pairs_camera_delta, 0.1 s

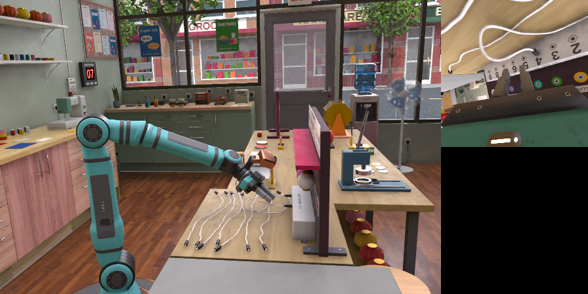R 198 202 1503, 72 62 -31, 56 -25 79, 22. Camera 611, -4 -98 -22

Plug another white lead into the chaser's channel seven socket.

position x=-20 y=+17 z=-68 rotation rx=+1.0 ry=+13.1 rz=+3.3
